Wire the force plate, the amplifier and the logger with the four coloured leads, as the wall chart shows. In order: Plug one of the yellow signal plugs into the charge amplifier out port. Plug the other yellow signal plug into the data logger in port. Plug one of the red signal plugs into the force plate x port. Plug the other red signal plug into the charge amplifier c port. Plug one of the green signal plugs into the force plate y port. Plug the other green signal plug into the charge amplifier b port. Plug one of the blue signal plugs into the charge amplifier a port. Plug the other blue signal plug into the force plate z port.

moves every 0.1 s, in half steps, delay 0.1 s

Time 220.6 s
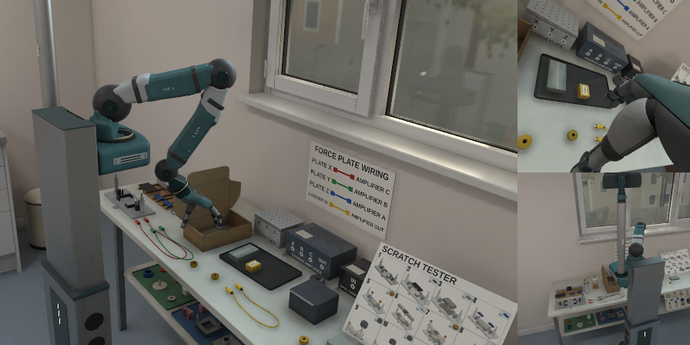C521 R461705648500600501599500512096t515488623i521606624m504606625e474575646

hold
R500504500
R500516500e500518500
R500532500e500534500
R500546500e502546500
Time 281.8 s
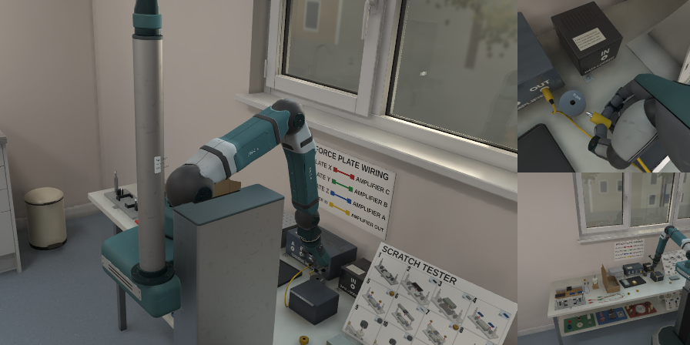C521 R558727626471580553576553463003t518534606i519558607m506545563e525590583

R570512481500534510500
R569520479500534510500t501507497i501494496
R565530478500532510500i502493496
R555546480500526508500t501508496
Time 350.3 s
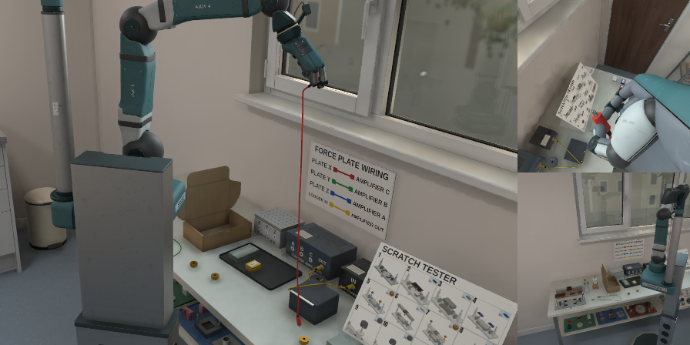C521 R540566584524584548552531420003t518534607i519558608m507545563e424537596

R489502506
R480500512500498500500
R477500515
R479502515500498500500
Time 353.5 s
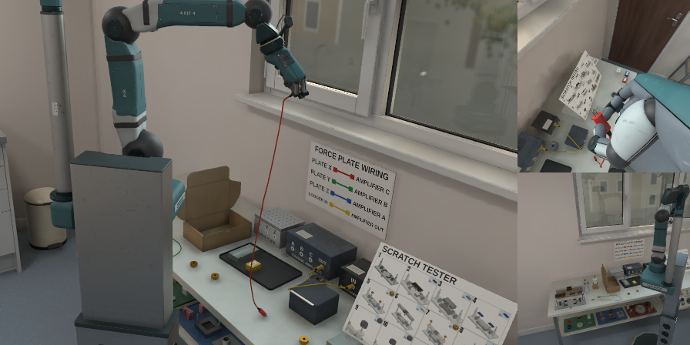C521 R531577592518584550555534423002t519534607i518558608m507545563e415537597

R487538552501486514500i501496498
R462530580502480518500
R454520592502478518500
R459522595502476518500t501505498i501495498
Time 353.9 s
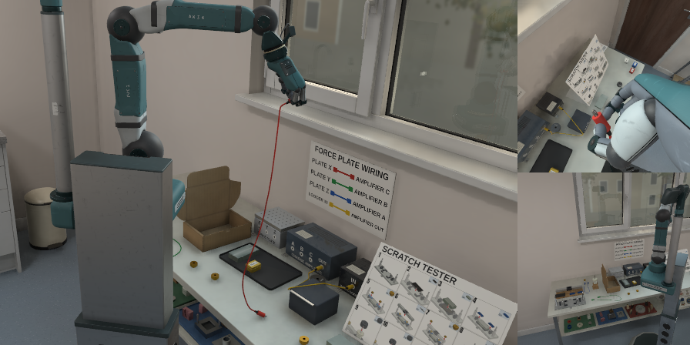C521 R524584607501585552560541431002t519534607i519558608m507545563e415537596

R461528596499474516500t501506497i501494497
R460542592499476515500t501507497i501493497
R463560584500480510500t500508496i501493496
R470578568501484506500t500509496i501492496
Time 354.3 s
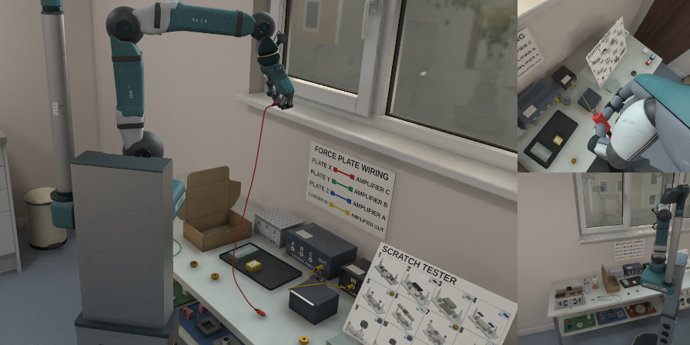C521 R516594625483585551566548442002t519534607i518558608m507545563e415537594

R474590553502488502500
R480598541
R483602534503496497500i502492495
R485604528
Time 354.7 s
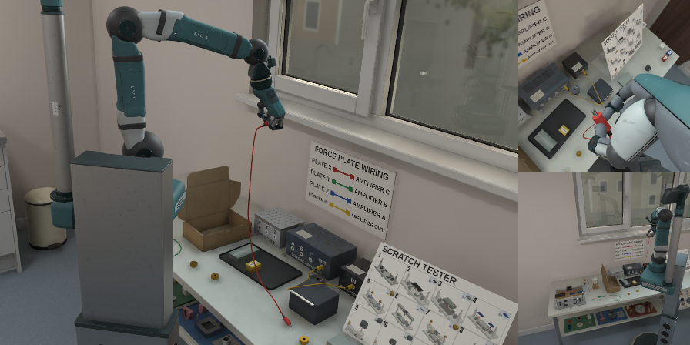C521 R511615634480584550570548447002t518534607i518558608m507545563e417537593

R489604523503500497500
R490604522503502497500
R491604524504502499500
R491600537502500502500
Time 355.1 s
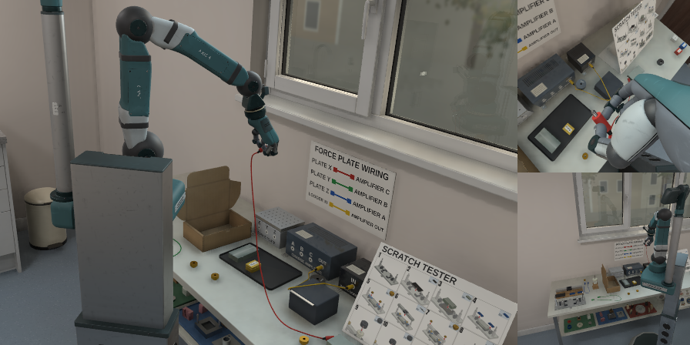C521 R509638639480583552570549448002t518534607i519558608m507545563e425537596

R492592551503496503500
R493584565501492504500
R492576575501490504500
R491570582499488506500
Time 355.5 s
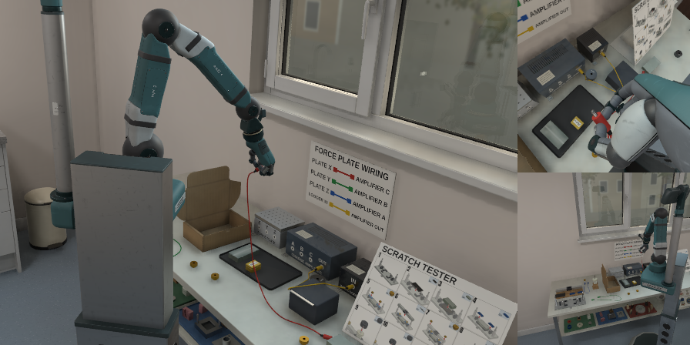C521 R507657652475582551571552453002t518534607i519558608m507545563e441539605

R492566586499486506500
R494564589499488506500
R493562590497488507500
R493558581497490507500
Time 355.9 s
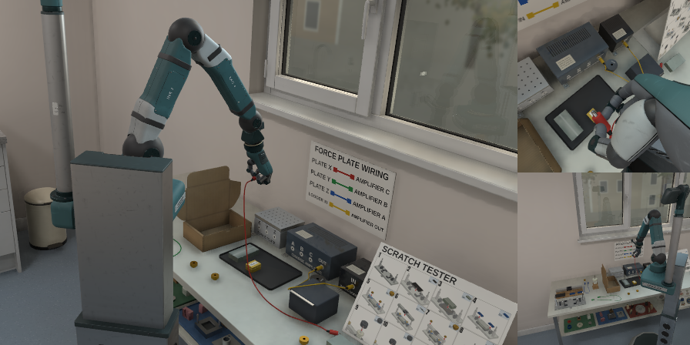C521 R505671671465581547572555459002t518534607i519558608m507545563e455546620

R495554571497492505500
R498546558497496505500
R498540547497498505500
R497532535498498502500
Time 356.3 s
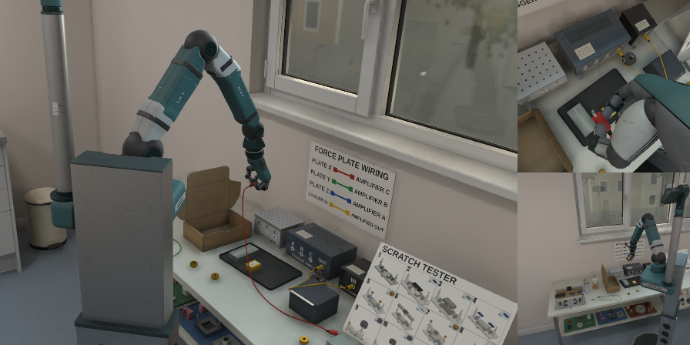C521 R503682684459581543572557460002t518534607i519558608m507545563e462554632

R499524525498498502500
R501512512t501506498i500494497
Rt501503499i500496498
hold
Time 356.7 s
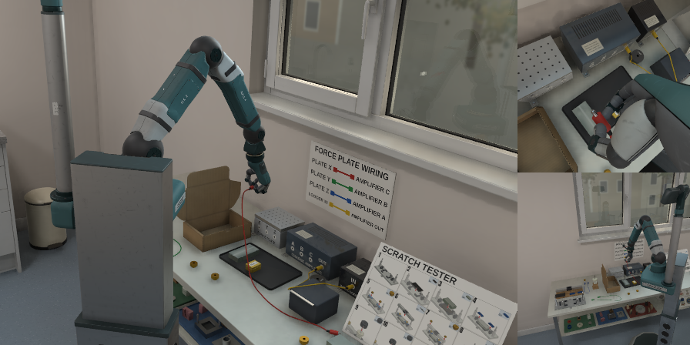C521 R503685687458581541571558460002t519534607i518558608m507545563e464557635

hold
Rt500504498
hold
R498504498
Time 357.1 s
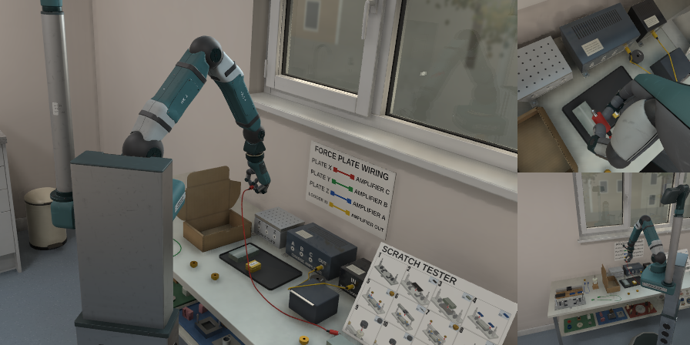C521 R503685687458581542571558460002t519534607i518558608m507545563e464557635

R491514494503494495500
R483528489505486493500
R476542485506480489500
R471554480507476486500
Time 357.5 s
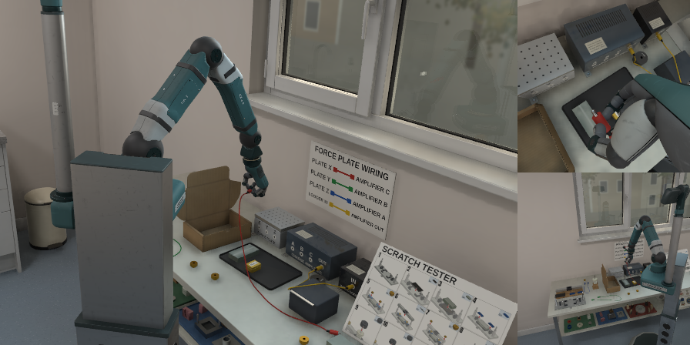C521 R500691685458582540578555469002t519534607i518558608m507545563e464558636

R466562475509472484500
R464566473508470482500t500505497i501495497
R462566473508470480500t500506497i501494497
R462566473506470480500t500507497i501493496
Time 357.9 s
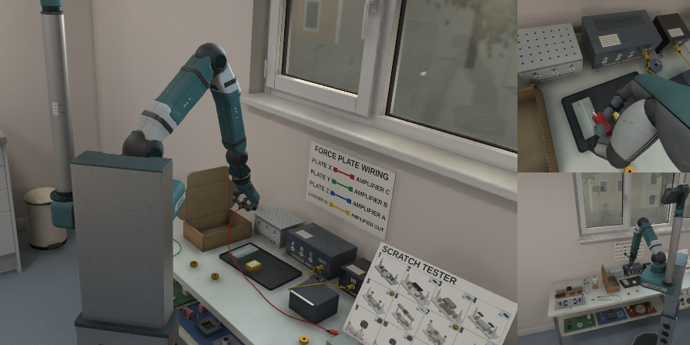C521 R492705679461585536589545491002t519534606i518558608m507545563e468564641

R462566473506472480500t500508497
R462564475506472478500t501509496i502492495
R464562475506472478500
R464562475504472479500
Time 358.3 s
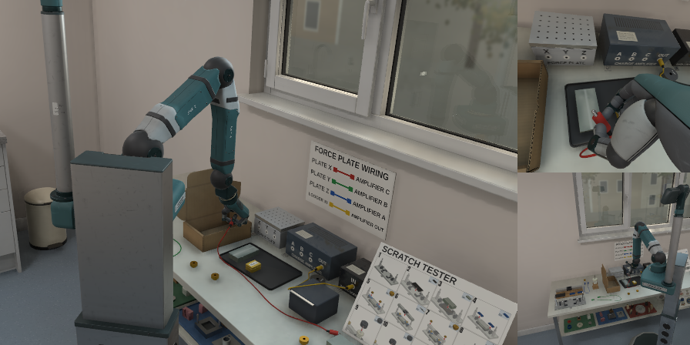C521 R484720673467589531595530513002t519534607i519558608m507545563e474577649

R464560477504474479500
R467556478504476481500
R469554480504478481500
R472554482503480483500t500507497i501493496
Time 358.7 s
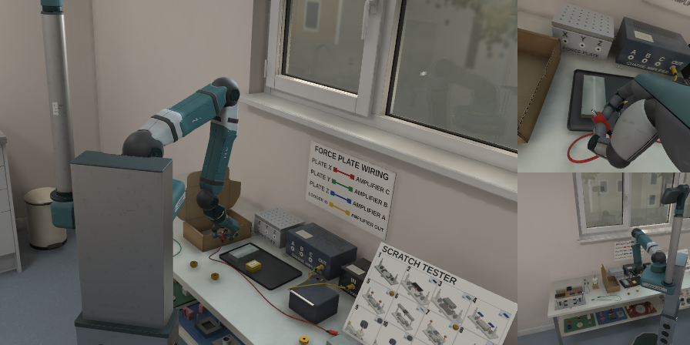C521 R477733668476593528594515532002t519534607i519558608m507545563e478595656

R474554485503482485500t500504498i500495497
R479556486503486487500t500503499i500496498
R483556489502488489500
R488550492500492492500
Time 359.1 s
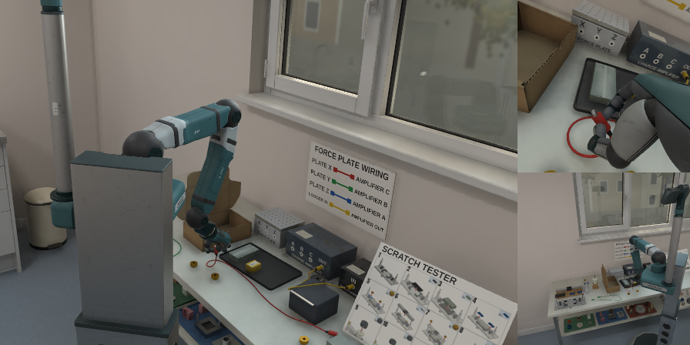C521 R473745665482595527590505543002t519534607i518558608m507545563e479613660

R493544495501496496500t500504498
R495540497500498498500
R498534498500498498500
R500528498
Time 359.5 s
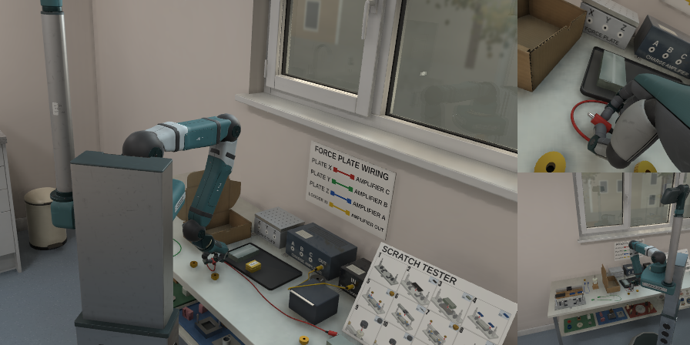C521 R472754664484595526589503545002t519534606i518558608m507545563e479623661

R500520500
R500514500
R500510500
Rt500505498i501495498
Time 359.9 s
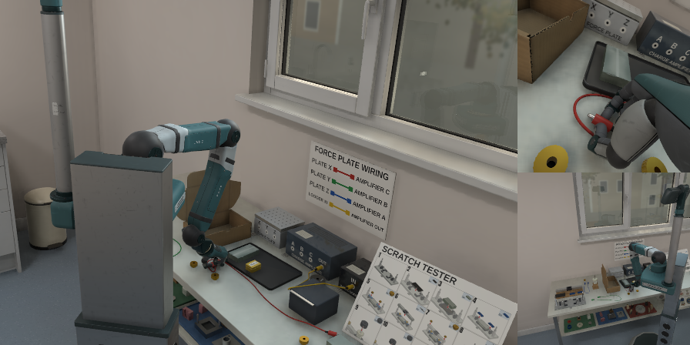C521 R472757664484595527589502545002t519534605i519557607m507545563e479626661

R500506500t500506498
Rt500507498i501494498
hold
Rt499504499i500497499m500500503
Rt499498501i499503500m500500506
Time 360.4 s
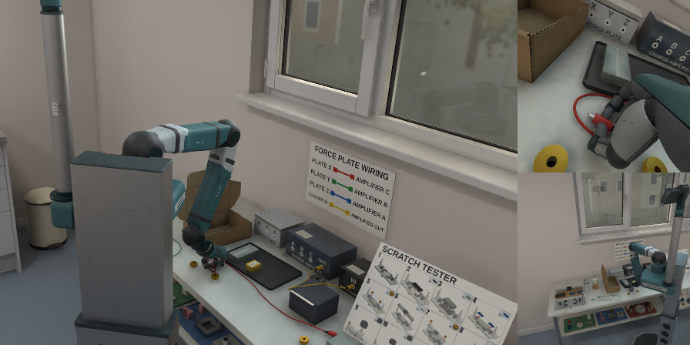C521 R472757664484595527589502545002t519534605i519557607m507545564e479626661

Rt499495501i499507501m499499510
Rt499494502i499507502
Rt499495502i499506502
Ri499506502m500500502
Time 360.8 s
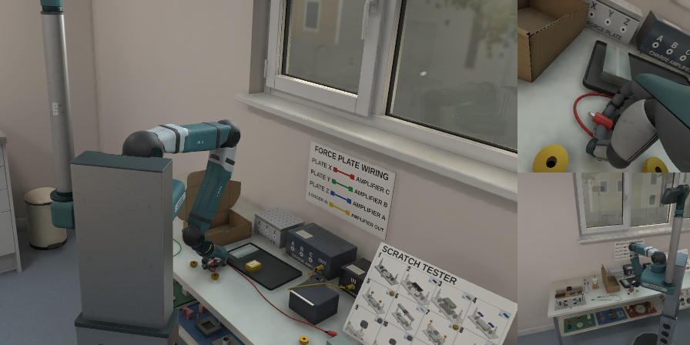C521 R472757664484595527589502545008t518530606i518563607m506543573e479626661

Rt498497501
Rt498497501
hold
Ri499502501
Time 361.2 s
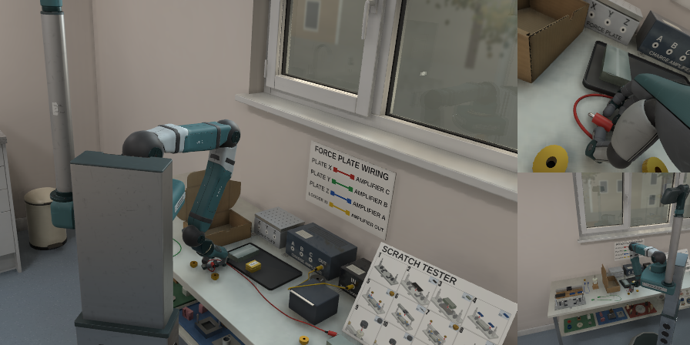C521 R472757664484595527589502545010t518529606i518565607m506543574e479626661

Rt500502500i500498500m500500499
R496504501t500505499i500496499m500500497
R496502501t500506498i501495498
R496502501i500496499m500500497
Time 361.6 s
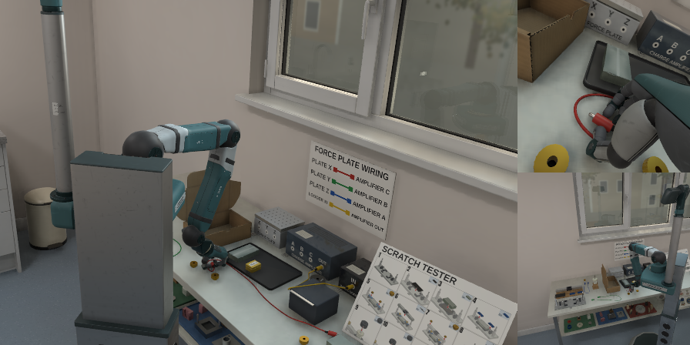C521 R471757664484595526589503546005t518532605i518562606m506543572e479626661

R498502500500500500500t500497502i500503502m500500502
Rt500495502i499504502
Rt500494502i499505502
Rt499495502i499504502m500500502
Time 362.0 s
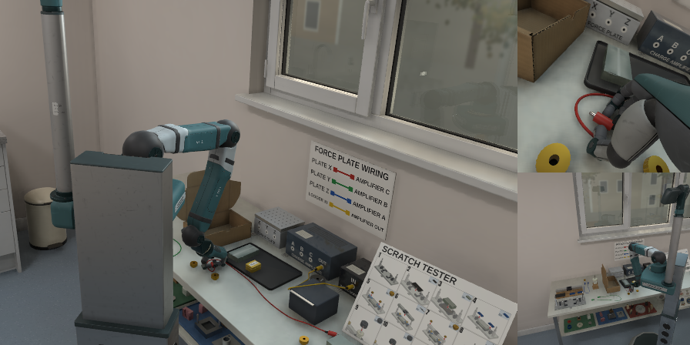C521 R471757664484595527589502546008t518530606i518563607m506543573e479626661

R500502500t499503501i500497501
hold
Rt500504500i501496501
Rt500504499i501495500
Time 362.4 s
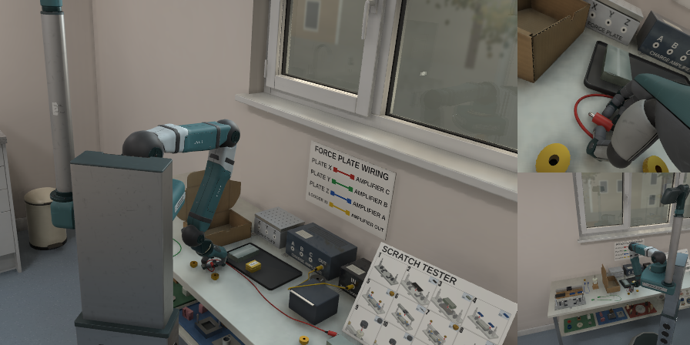C521 R471757664484595526589502546005t518532607i518561608m506543574e479626661

hold
Rt500499500i499500500
Rt500503498i500496498m500500499
Rt500507497i501493497m500500497
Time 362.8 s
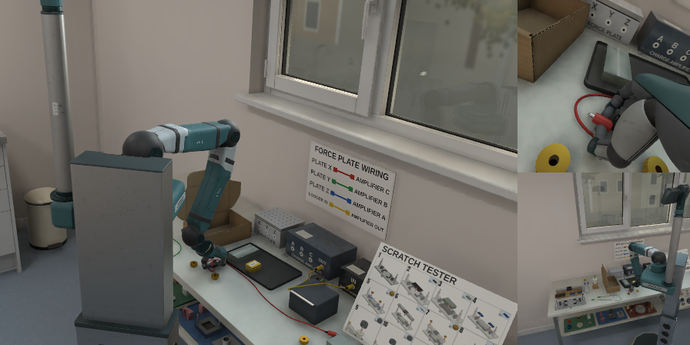C521 R471757664484595527589502546003t518533606i518559607m506543574e479626661

Rt501510496i502491496m500500497
Ri502491496m500500497
Rt501510496m500500497
Ri501491496m500500497
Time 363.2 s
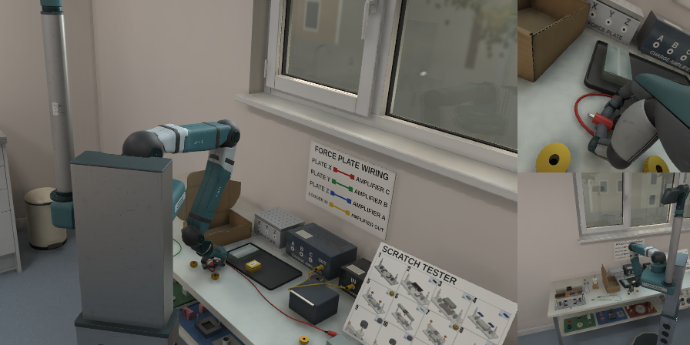C521 R471757664484595526589503546001t518534606i520557607m506543570e479626661

Rm500500497
Rm500500497
hold
R500496500m500500497
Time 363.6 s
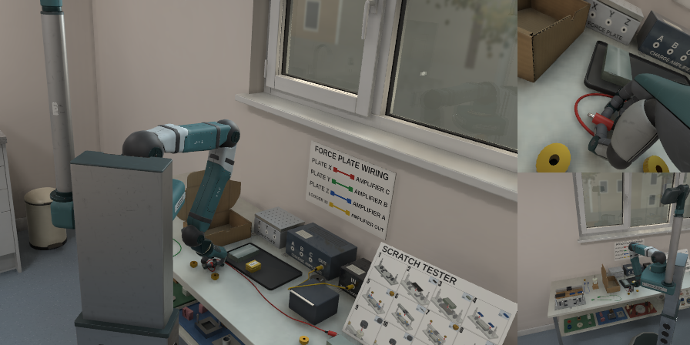C521 R471757664484595526589502546001t518534606i519557607m506543566e479626661

R500484500
R500468502t501509496m500501498
R501452504498500502500t500505498i501494498m500501498
R500438510495498505500i500495498
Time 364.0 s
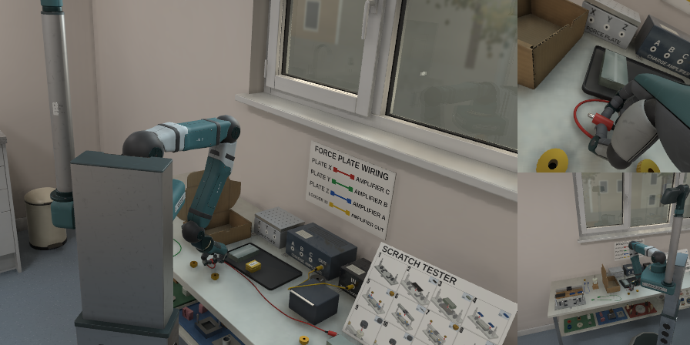C521 R471750664483595526589503546002t518534606i519557608m506544564e479619662

R499428516490496508500i501495498m500501499
R494422522488494509500t501505498
R483420528488490509500i501494497
R474420532490486508500t501507497i501493496
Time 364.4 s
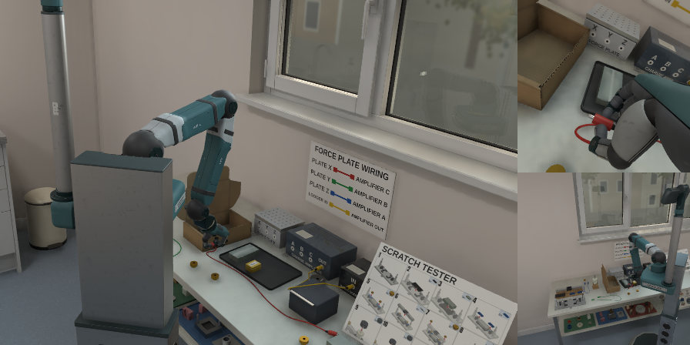C521 R470734668476596517586513549002t517534606i519558608m506545563e473595661

R464424534490484508500t501508496i501492495
R458428535491484506500t501509496i502491495
R457428538495484505500t501510495i502490495
R455428536495482503500
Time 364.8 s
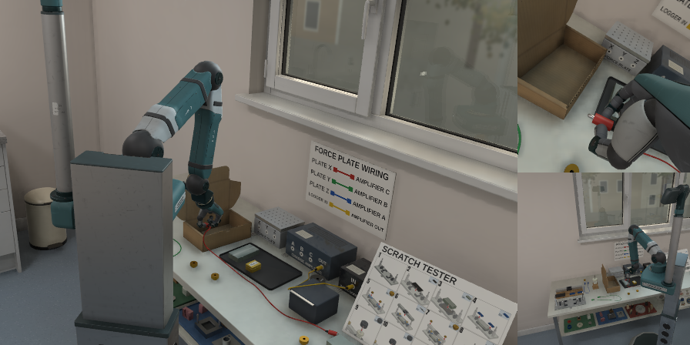C521 R461717675471595508579519558002t517534606i519557608m506545563e459574657

R451430537493482504500
R448432536495482503500
R446432534495482503500
R441436531495482503500
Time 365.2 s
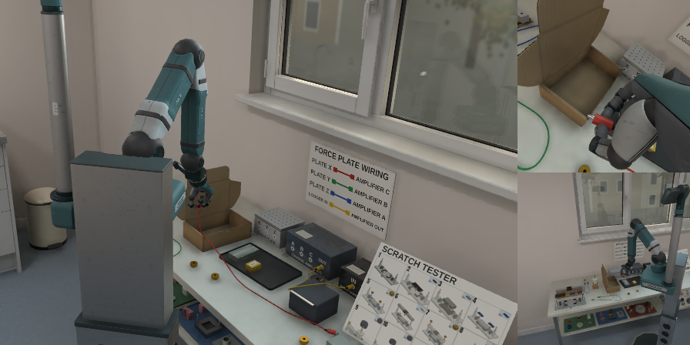C521 R451702682468595500570524568002t517534606i519557608m506545563e446558649

R436438528495480503500
R432442525497478503500
R427444522497478503500
R424448516497478503500
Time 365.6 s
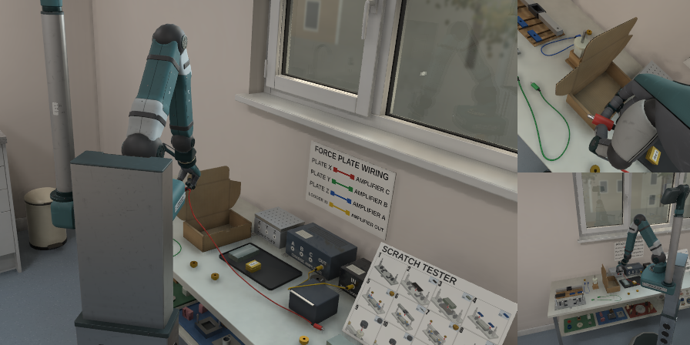C521 R437689687468594491558527577002t517534606i519557608m506545563e434549638

R419450515496476501500
R417454514498476500500
R419456511498478500500
R426462510498480500500
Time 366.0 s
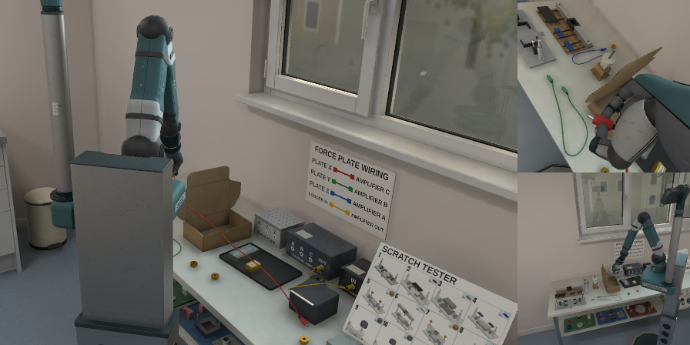C521 R421678689470594484543529586002t517534606i519557608m506545563e426543629

R436468508498482500500
R446474505498486500500
R458480505500490502500
R472486504500494502500
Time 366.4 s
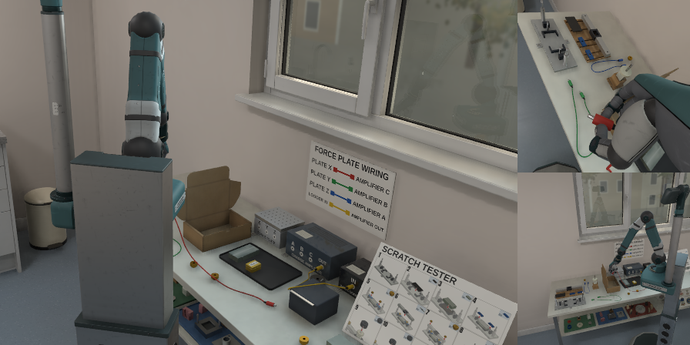C521 R410672690472594480533529590002t517534606i519557608m506545563e422542624

R486494501t502507497i501493496
Rt502504499i501495498
hold
hold
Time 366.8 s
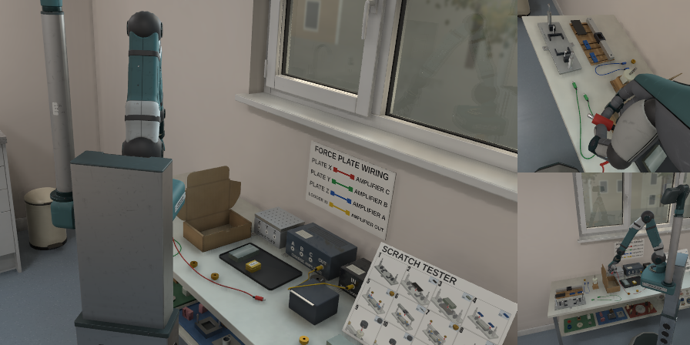C521 R408671690472594479532530590003t518534607i519557608m506545563e422541624

Ri501495497
hold
hold
hold
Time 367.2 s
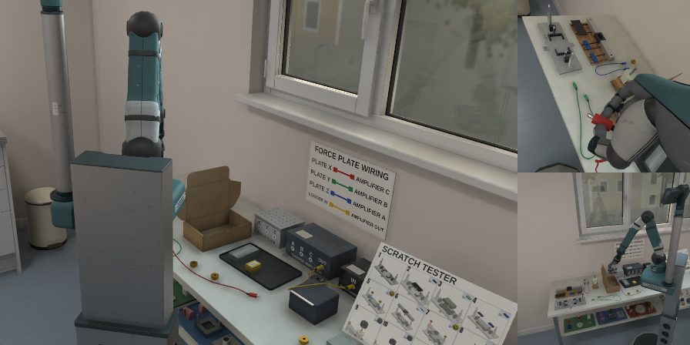C521 R408671690471594479532530590003t518533607i519557608m506545563e422541624

hold
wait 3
R516504497500506500500
R532508495498514502500
R547510492499522504500
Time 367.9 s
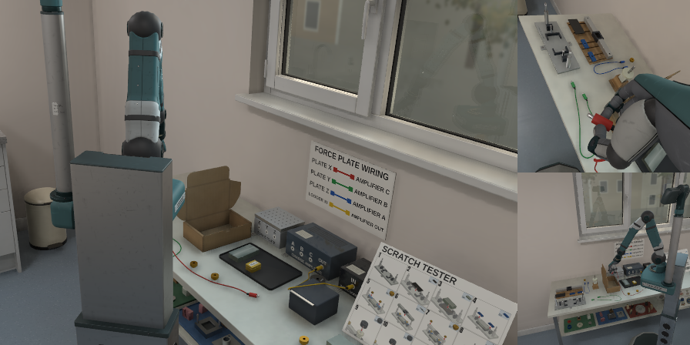C521 R411672690470593480537530588003t518533607i519557608m506545563e423542624

R560512491499528504500
R569516489499532504500
R573518488499534504500t500507497
R575518488499536504500t500508496i501493496
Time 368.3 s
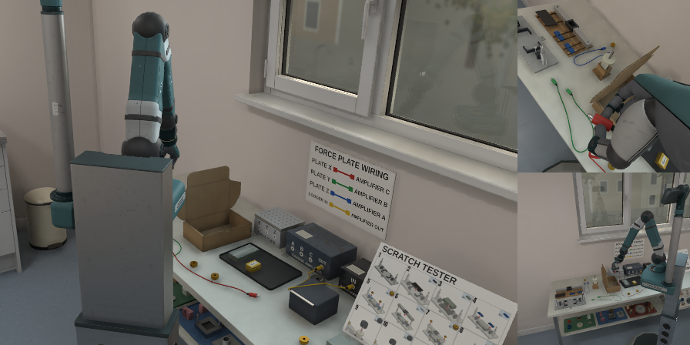C521 R424675688463592488555533577003t518533607i519557608m506545563e427542626

R575518488499536504500t501509496i501492496
R573520488499536504500t501509495i501491495
R573522488499536504500t502510495
R573522488501536504500i502490495
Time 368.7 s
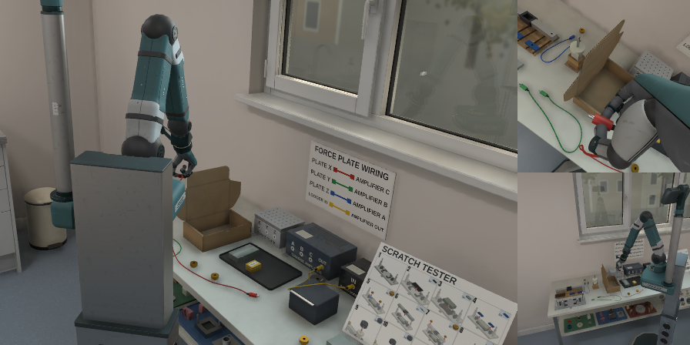C521 R439680686456590498573536558002t518534606i518557608m506545563e433544629

R571524487501534504500
R569524487501534504500t501510495
R567526490501536506500
R567528490501536506500
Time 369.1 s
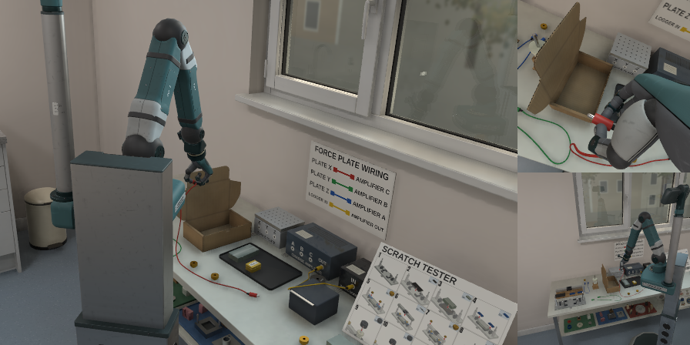C521 R453685685454588511584539537002t518534606i518557608m506545563e440547633

R565530488503536505500
R563532489503536505500
R561534491503534505500
R558534496503534505500
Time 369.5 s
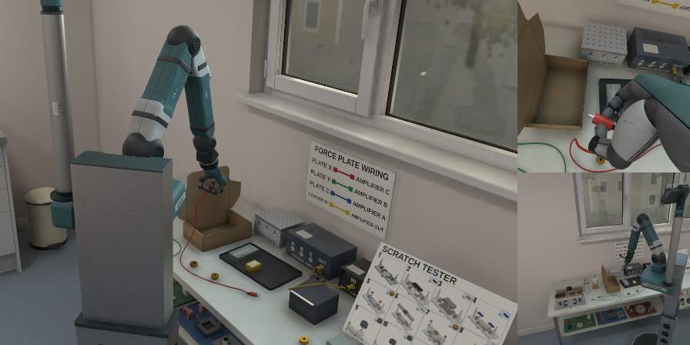C521 R466692684454585526589543514002t518534606i518557608m506545563e449552638

R557534498505534505500
R554536503506536507500
R551536508506536507500
R549536510506534507500
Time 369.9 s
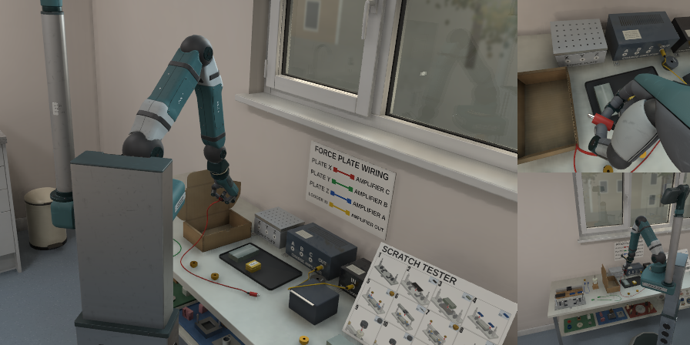C521 R477700686459582540587548492002t518534606i518557608m506545563e458560643

R548538514506534507500
R545538519506534509500
R542538524506534509500
R539538529506534509500
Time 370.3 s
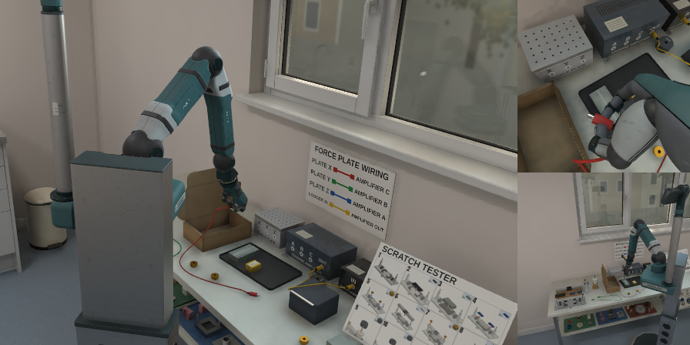C521 R487708691466577554579554472002t518534606i518557608m506545563e465568648

R537538531508534509500
R538540533508534509500
R536542535506534509500
R535546538506534509500
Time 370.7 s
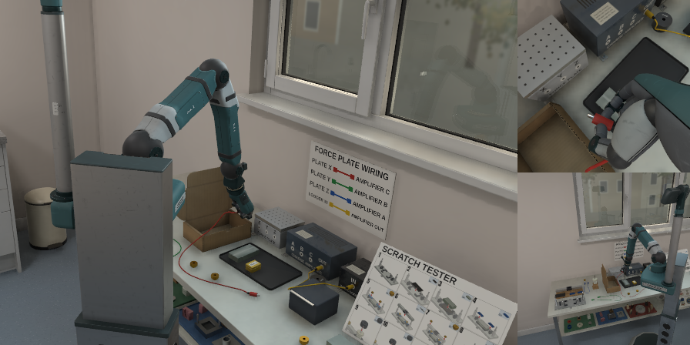C521 R495717699476572565565562456002t518534606i518557608m506545563e469579654

R534550536506532509500
R531552532506530507500
R529554529506526507500
R523552522505518505500
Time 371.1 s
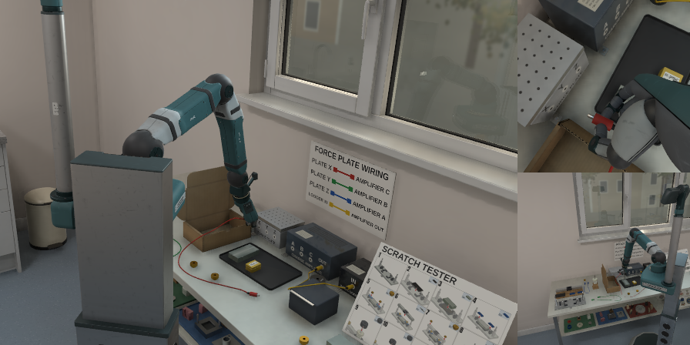C521 R502729707487568572550568446002t518534606i518557608m506545563e473592659

R517548515502510502500
R512540508
R507530503500502500500
R504514499t501508497i502491495
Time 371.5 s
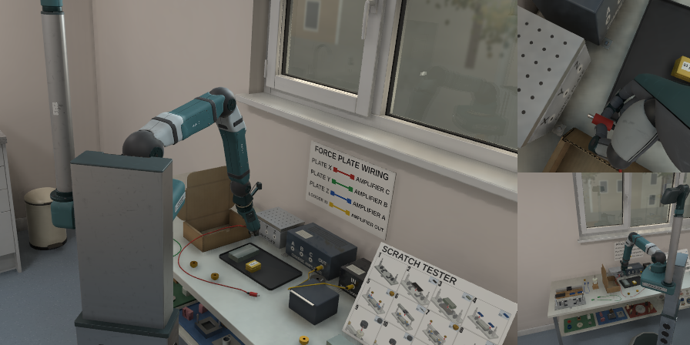C521 R504738710489567574546569444002t518534606i518557608m506545563e475601661

Rt500505498i501494496
R500500498t500504499i501495497
hold
R500502502
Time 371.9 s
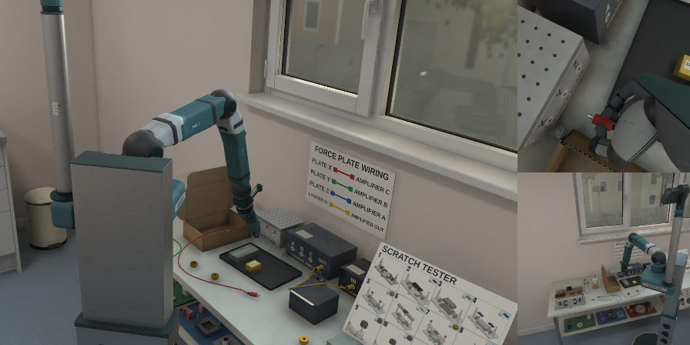C521 R505738710489567574546569444003t517534607i519557608m506545563e475601662

R508508509498502502500t501505498
R516518517497506505500
R521524524497508505500
R522528526497508505500
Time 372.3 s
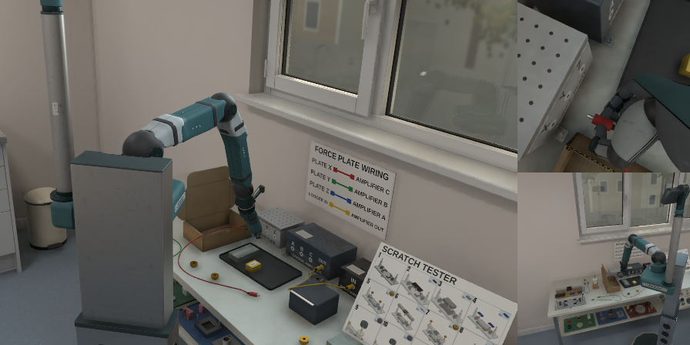C521 R508742713490568573542569441003t517534607i519557608m506545563e475606662

R522526526495506505500
R518522529495506505500t501506497i501494496
R513516530493504506500t501507497i501493496
R504510530493502506500t501508496i501492495
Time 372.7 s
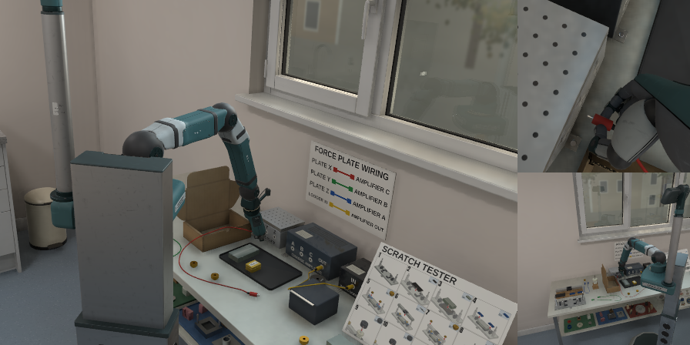C521 R511747719490570570537569437002t518534606i519557608m506545563e476615664

R495504526t501505498i501495498
R489502523498500502500i501495498
R488500519
R489500517
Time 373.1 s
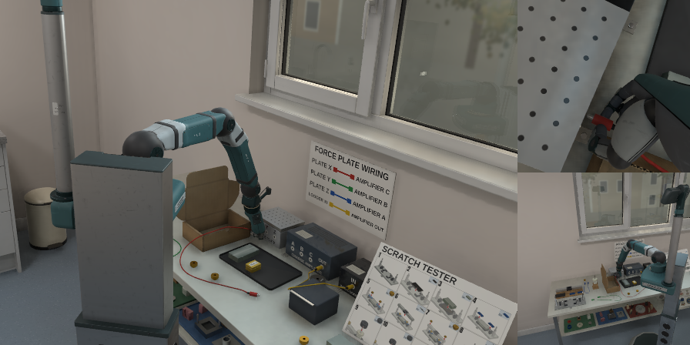C521 R509748724488571569535568435003t518534606i519557608m506545563e474618665

R490500512
R492500510
hold
hold
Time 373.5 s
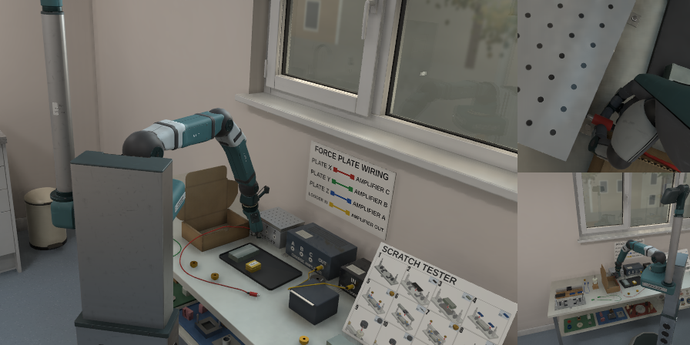C521 R508748727488571569535568436003t518534606i519557608m506545563e472618666

hold
hold
R500498500502500500500
R502498500503502497500
R504500501503502497500
